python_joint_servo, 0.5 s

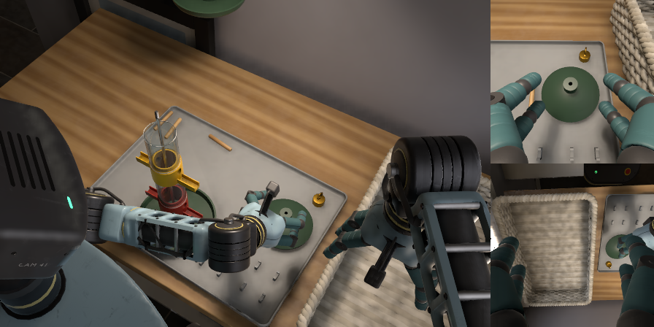R joints 7 122 19 121 -49 94 125, 338 -308 348, 0 0 -100, 0 100 0, 112, tips 19 -66 131, 19 66 131, -19 66 131, -19 -66 131. L joints 35 -5 -70 101 -16 -99 157, 457 -99 118, 77 -1 -64, -1 -100 0, 66, tips 19 41 131, 19 -41 131, -19 -41 131, -19 40 131. Torso joints 687. Base. Camera -5 -303 970, 50 31 -81, 54 -84 1
right.servo_j([0.128, 2.134, 0.326, 2.105, -0.857, 1.638, 2.188])
right.gripper.move(0.112)
right.move_thumb(0.019, -0.066, 0.131)
right.move_index(0.019, 0.066, 0.131)
right.move_middle(-0.019, 0.066, 0.131)
right.move_ring(-0.019, -0.066, 0.131)
left.servo_j([0.605, -0.079, -1.230, 1.765, -0.286, -1.730, 2.735])
left.gripper.move(0.066)
left.move_thumb(0.019, 0.041, 0.131)
left.move_index(0.019, -0.041, 0.131)
left.move_middle(-0.019, -0.041, 0.131)
left.move_ring(-0.019, 0.040, 0.131)
torso.move(0.687)
base.move(0.000, 0.000, 0.000)

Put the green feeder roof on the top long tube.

right.servo_j([0.129, 2.132, 0.324, 2.105, -0.858, 1.637, 2.187])
left.servo_j([0.573, -0.089, -1.211, 1.734, -0.321, -1.697, 2.721])
left.move_index(0.019, -0.040, 0.131)
